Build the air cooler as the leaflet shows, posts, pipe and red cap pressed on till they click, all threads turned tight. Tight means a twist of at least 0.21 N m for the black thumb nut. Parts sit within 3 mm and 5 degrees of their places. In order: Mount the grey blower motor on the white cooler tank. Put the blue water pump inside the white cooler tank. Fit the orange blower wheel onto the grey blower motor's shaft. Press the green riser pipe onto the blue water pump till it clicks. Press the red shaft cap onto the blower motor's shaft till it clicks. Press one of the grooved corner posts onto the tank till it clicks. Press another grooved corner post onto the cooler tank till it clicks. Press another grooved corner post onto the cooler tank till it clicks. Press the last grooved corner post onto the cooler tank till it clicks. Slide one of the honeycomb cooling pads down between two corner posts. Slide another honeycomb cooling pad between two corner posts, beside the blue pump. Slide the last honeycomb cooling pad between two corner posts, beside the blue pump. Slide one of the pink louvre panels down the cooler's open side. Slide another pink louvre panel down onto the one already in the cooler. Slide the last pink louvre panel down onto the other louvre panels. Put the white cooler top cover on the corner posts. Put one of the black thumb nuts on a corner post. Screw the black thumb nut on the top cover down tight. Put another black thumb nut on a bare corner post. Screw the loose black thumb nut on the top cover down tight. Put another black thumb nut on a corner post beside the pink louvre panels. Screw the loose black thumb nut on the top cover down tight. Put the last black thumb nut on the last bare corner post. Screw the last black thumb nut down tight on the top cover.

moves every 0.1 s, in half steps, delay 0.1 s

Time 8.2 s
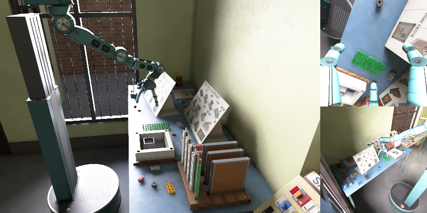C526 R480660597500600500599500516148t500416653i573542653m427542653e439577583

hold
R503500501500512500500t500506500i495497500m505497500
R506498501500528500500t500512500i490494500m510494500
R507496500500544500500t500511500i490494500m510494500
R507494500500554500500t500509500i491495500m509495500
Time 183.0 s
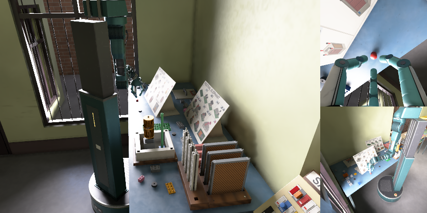C526 R449685680500600500408500460034t500474652i521512652m478513652e434630606

R498538501
R500542500
R500534500
R500528500
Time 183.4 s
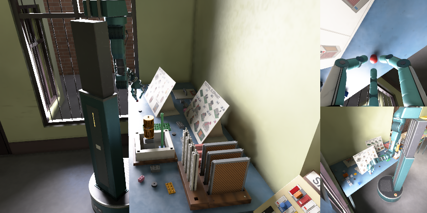C526 R449693680500600500409500460034t500474652i521512652m478513652e434630607

R500522500
R500512500
hold
hold
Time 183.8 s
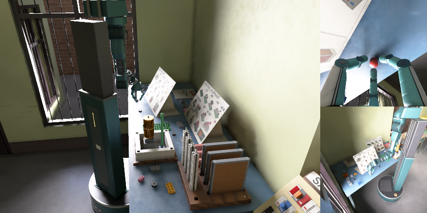C526 R449696680500600500409500460034t500474652i521512652m478513652e434630607

Rt500503500i498499500m502499500
Rt500508500i493496500m506496500
Rt500512500i490494500m510495500
Rt500508500i494496500m509495500
Rt500505497i493496496m506496497
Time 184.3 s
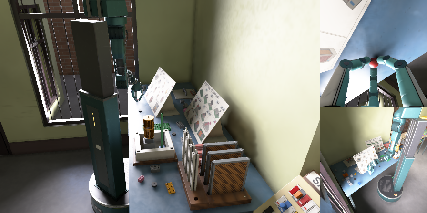C526 R449696680500600500409500460019t500483653i515509653m484509653e434630607

Rt500512493i484491489m515491490
Rt500519488i475486482m524486483
Rt500519489i475486483m524486483
hold
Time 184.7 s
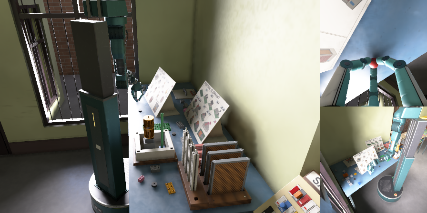C526 R449696680500600500409500460016t500485651i514508651m485508651e434630607

Rt500518490
hold
hold
R501470502
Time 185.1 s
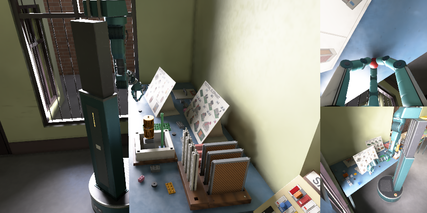C526 R449696680500600500409500460015t500485651i514508651m485508651e434630607

R504438502
R511416505500496500500
R519408507500494500500
R529402512498492501500
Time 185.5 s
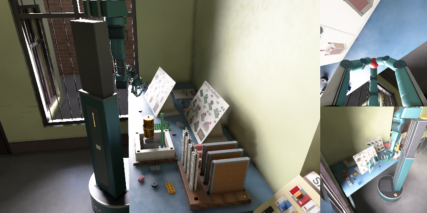C526 R451680681500600501409500458015t500485651i514508651m485508651e434630607

R538404514497490499500
R542406516499488498500
R542406513500488500500
R541406511500488500500
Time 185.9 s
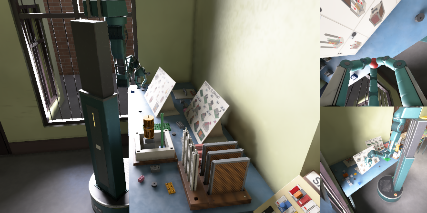C526 R459660683500600500413500451015t500485651i514508651m485508651e436629614

R542406509500490500500
R542406509500490500500
R542406509500488500500
R540410507497488499500
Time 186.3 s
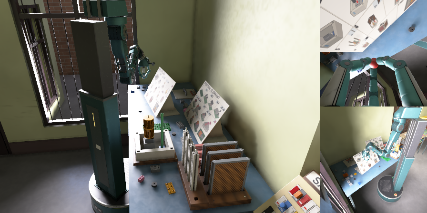C526 R468641685500600501417500444015t500485651i514508651m485508651e441625626

R538416504497490499500
R531430504500492500500
R524446501500494500500
R513470498
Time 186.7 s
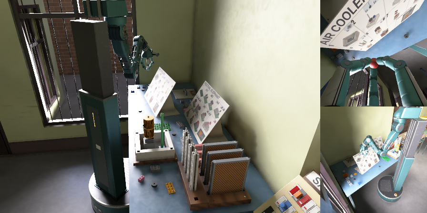C526 R475626686500600500421500439015t500485651i514508651m485508651e447620636

R504488499
hold
hold
hold
hold
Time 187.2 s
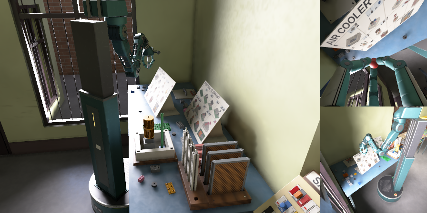C526 R475624686500600500421500439015t500485651i514508651m485508651e448619638

B498500500
B491500499
B481500499
B471500498
B462500497
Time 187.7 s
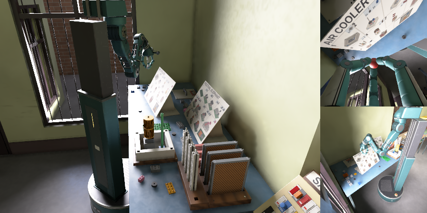C526 R473625682500600499421499439015t500485651i514508651m485508651e444619632

B454500496
B446500495
B440500494
R499500498 B435500494
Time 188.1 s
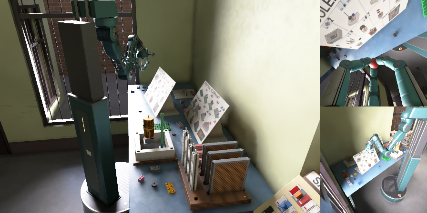C526 R462624665500600500420500440015t500485651i514508651m485508651e432619615

Ri477486484m524486483 B431501494
B429501493
B427501494
B428500496
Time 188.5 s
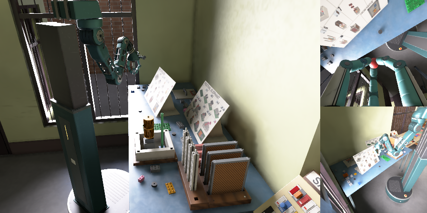C526 R446624641500600500419500441015t500485651i514508651m486508651e415619591

B429500495
B433500494
B438500494
B444500495
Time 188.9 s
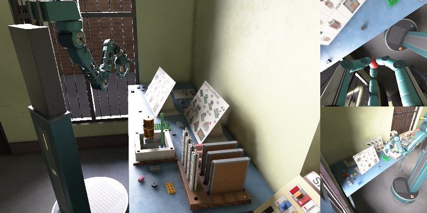C526 R429624618500600500418500442015t500485651i514508651m486508651e398619569

B451500495
B459500496
B467500497
B477500498
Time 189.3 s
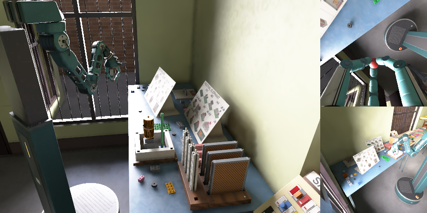C526 R417624602500600500418500443015t500485651i514508651m486508651e387619555

B487500498
B496500498
B501500492
B503500483
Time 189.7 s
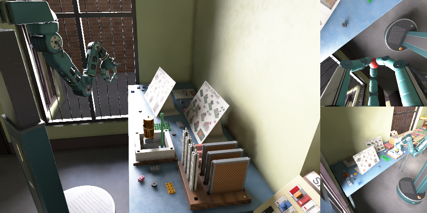C526 R415624598500600500417500444015t500485651i514508651m486508651e385619552

B503500471
R501498497 B503500461
B504500452
B505500444
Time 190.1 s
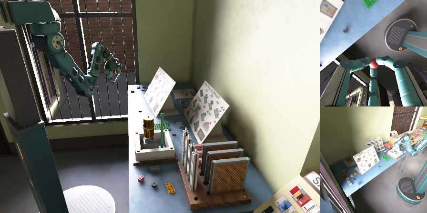C526 R425624594500600500413500451015t500485651i514508651m486508651e392619550

R503502501 B506500436
R503502501 B507500429
B508500424
B508500420
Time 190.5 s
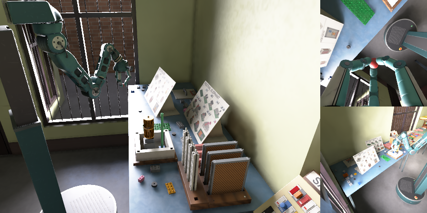C526 R444624581500600500405500469015t500485651i514508651m486508651e403619544

R501500497 B507500417
B508500414
B508500414
B508500415
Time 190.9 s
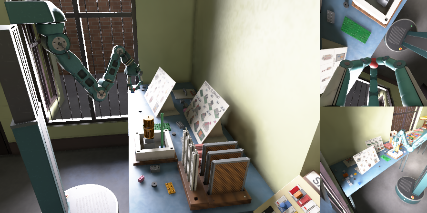C526 R463624560500600500400500492015t500485651i514508651m486508651e415619533

B508500417
B508500421
B507500426
B506500432
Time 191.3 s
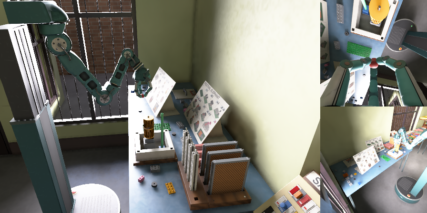C526 R476625535500600500401500515015t500485651i514508651m486508651e423619521

Ri477486485 B506500439
B505500447
B504500456
B503500466
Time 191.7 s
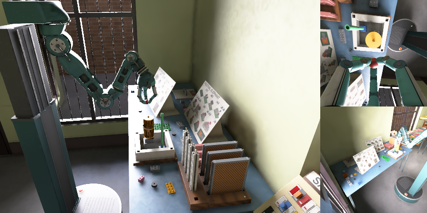C526 R482625516500600500405500532015t500485651i514508651m486508651e427619511

R499498503 B503500477
B502500487
R499500503
hold
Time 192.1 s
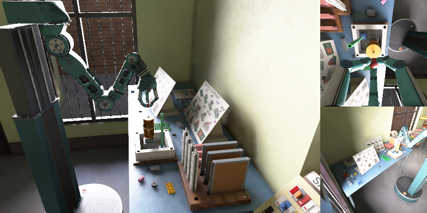C526 R484624509500600500407500538015t500485651i514508651m486508651e429619508

hold
hold
hold
R500520500
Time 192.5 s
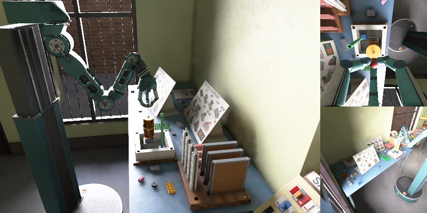C526 R484624509500600500407500538015t500485651i514508651m486508651e429619509

R500538500
R500546500
R500538500
R500524500
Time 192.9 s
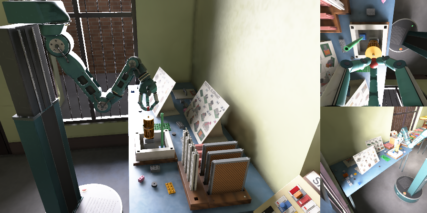C526 R484632509500600500407500538015t500485651i514508651m486508651e423622508

hold
hold
R501500497
hold
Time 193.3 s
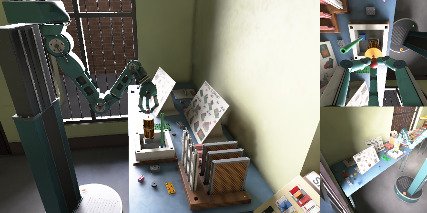C526 R484634509500600500407500538015t500485651i514508651m486508651e422623507

hold
hold
R502510499
R502520499
R502520499
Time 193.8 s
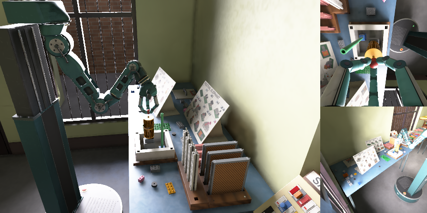C526 R484635509500600500407500538015t500485651i514508651m486508651e421623507

R500512500
R500508500
R498508501
R500508500
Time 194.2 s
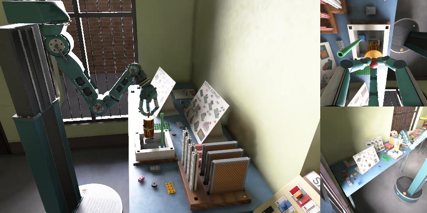C526 R484638509500600500407500538015t500485651i514508651m486508651e419624507

R500510500
R500510500
hold
hold
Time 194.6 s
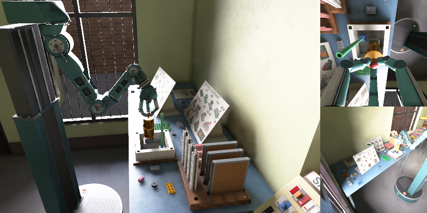C526 R484638509500600500407500538015t500485651i514508651m486508650e419624507

R501498502
R499488503
hold
R500498500
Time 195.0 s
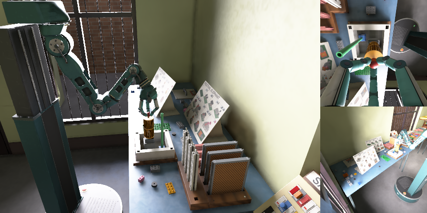C526 R484637509500600500407500538015t500485651i514508651m486508650e420624507

R500506500
R500508500
R500510500
R499510498i477485485
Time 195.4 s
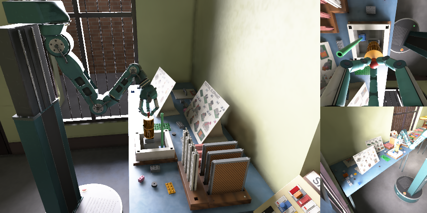C526 R484638509500600500407500538015t500485651i514508651m486508650e419624507

R499508498i477485485
Ri477485485
Ri477485485
Ri477485485
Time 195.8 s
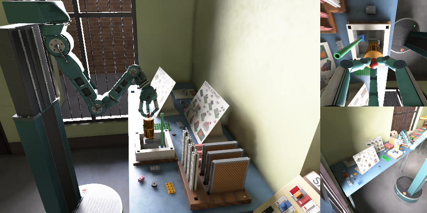C526 R484640509500600500407500538015t500485651i514508651m486508650e418624507

Ri477485485
R500504500i477485485
R500508500i477485485m523487485
R500508500i477485485
Ri477485485
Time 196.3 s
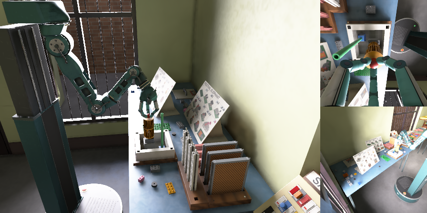C526 R484641509500600500407500538015t500485651i514508651m486508650e418625506

Ri477485484
Ri477485484
Rt501522487i472482479m528484479
Rt501534475i460475460m540477460
Rt501537470i456474452m543476453
R500500500i456474452m543476453
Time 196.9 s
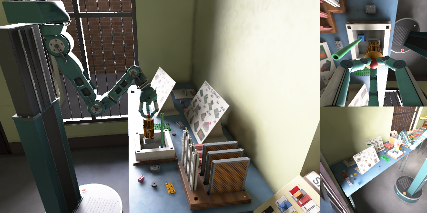C526 R484641509500600500407500538014t500486651i514508651m487508650e417625506

R500502500i456473451
R500506500i456473451m542476454
R500512500t501536472i456473451
R500514500
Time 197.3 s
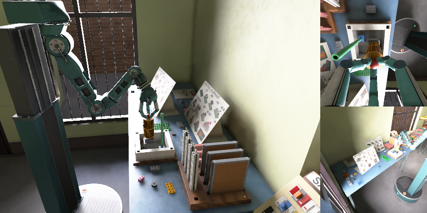C526 R484641509500600500407500538013t500487650i514508651m487507649e417625506

R500518500
R500524500
R500526500t501535472i456473452m542477456
R500526500t500536471
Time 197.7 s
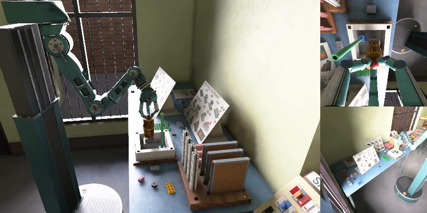C526 R484642509501600500407501538013t500487650i514508650m487507649e417625506

hold
hold
R500530500
R500532500
hold
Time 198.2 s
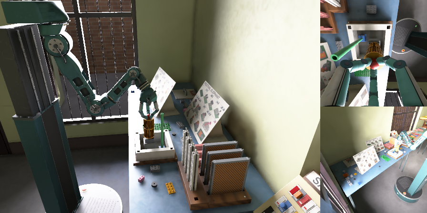C526 R484642509501600500407501538013t500487650i514508650m487507649e417625506

hold
R500524500
R499516498
R500508500
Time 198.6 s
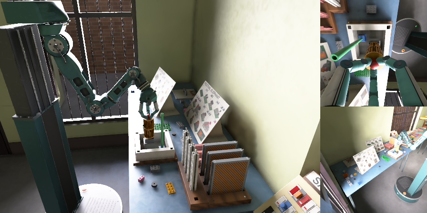C526 R484642509501600500407501538013t500487650i514508650m487507649e417625506

R500500500
R499492498
R499486498
R500486500i455474451
